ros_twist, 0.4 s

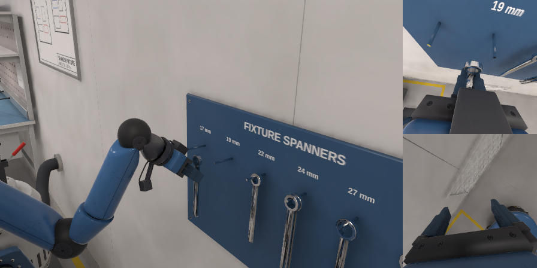R 521 -216 896, 39 0 -92, -65 -71 -27, 94. L 639 -32 1324, 75 0 -67, 0 -100 0, 17. Camera 154 -706 1732, 57 75 -33, 80 -60 0

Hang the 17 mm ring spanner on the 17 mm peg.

right_twist: {linear: {x: 0.000, y: 0.000, z: 0.000}, angular: {x: 0.00, y: 0.00, z: 0.00}}
right_gripper: {position: 0.094}
left_twist: {linear: {x: 0.013, y: 0.161, z: -0.001}, angular: {x: 0.00, y: 0.00, z: 0.00}}
left_gripper: {position: 0.001}
